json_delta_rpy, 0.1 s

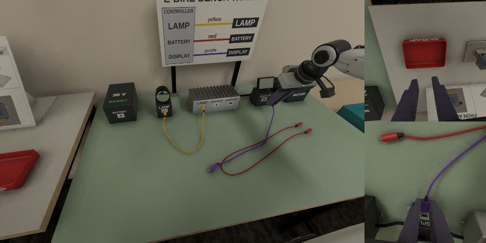R 551 -534 58, 40 -5 -91, 10 100 -1, 16. L 439 401 257, 42 0 -91, 0 100 0, 26. Base. Head -16 44. Camera 149 -23 451, 69 -20 -69, -28 -96 0

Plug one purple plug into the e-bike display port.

{"right": {"position": {"x": 0.1, "y": -0.3, "z": -0.8}, "grip": 0.07}}
